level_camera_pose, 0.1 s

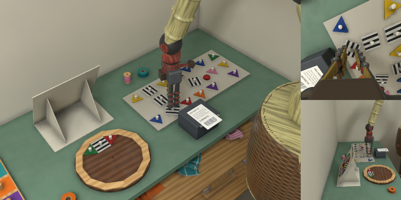R 38 1002 1067, 0 100 0, -31 0 95, 24. Camera 1066, -3 68 73, 100 5 0
R510750517500600500469500595024

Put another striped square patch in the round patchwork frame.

R510751517500600500469500595024
